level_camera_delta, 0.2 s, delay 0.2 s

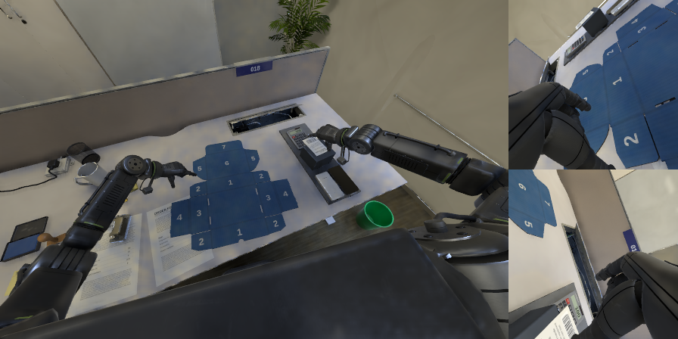R 263 514 475, 8 91 41, -76 -21 61, 60, tips 13 -11 103, 13 88 104, 5 37 63, -8 34 56, -18 33 50. L -292 615 355, 9 99 5, -85 10 -52, 60, tips 13 11 103, 13 -88 104, 5 -36 63, -8 -33 56, -18 -33 50. Base. Camera 1459, 0 83 55, 100 0 0

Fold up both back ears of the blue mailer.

R393585503471465493499t500500500i501501500m500500500r500500499l500500501 L500500500500500500501t500500500i501499500m500500500r500500500l501500500 B500500500
